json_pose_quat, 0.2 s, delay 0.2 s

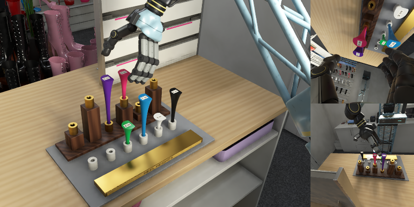R 839 -30 273, 5 53 -84, -95 -24 -21, 127, tips 0 -77 176, 30 73 179, 0 73 178, -30 73 178. Camera 34 353 736, 70 -44 -57, -51 -86 3
{"arm": {"position": [0.839, -0.030, 0.273], "rotation": [0.240, -0.775, 0.567, 0.143], "gripper": 0.127, "thumb": [0.000, -0.077, 0.176], "index": [0.030, 0.073, 0.179], "middle": [0.000, 0.073, 0.178], "ring": [-0.030, 0.073, 0.178]}}

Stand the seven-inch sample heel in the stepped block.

{"arm": {"position": [0.823, -0.036, 0.280], "rotation": [0.217, -0.882, 0.415, 0.053], "gripper": 0.100, "thumb": [0.000, -0.066, 0.177], "index": [0.030, 0.056, 0.179], "middle": [0.000, 0.056, 0.178], "ring": [-0.030, 0.056, 0.178]}}
